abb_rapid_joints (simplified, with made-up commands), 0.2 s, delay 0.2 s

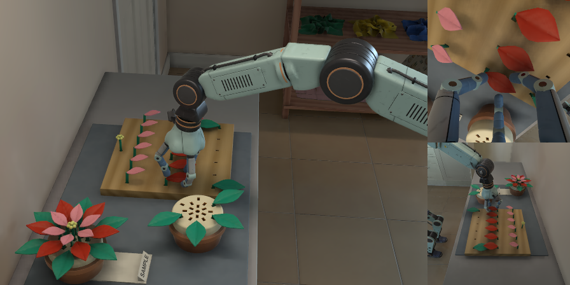R joints 16 57 50 5 57 162, 662 -193 72, 14 0 -99, -99 1 -14, 45, tips 0 -30 146, 26 15 146, -26 15 146. Torso joints 254. Base. Camera 514 913 976, 5 -81 -59, -100 -7 2
MoveAbsJ [16.4,57.3,49.7,5.4,56.9,161.6], v10, fine, tool0;
g_MoveTo 44.6;
Set_thumb [0.0,-30.3,146.3];
Set_index [26.1,15.1,146.1];
Set_middle [-26.4,15.3,146.1];
Set_torso [254.2];
Set_base [0.0,0.0,0.0];

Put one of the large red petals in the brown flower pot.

MoveAbsJ [16.2,58.9,46.8,5.2,58.1,162.0], v60, fine, tool0;
g_MoveTo 45.3;
Set_thumb [0.0,-31.2,147.0];
Set_index [26.8,16.0,146.8];
Set_middle [-27.2,16.1,146.8];
Set_base [0.2,0.0,0.0];
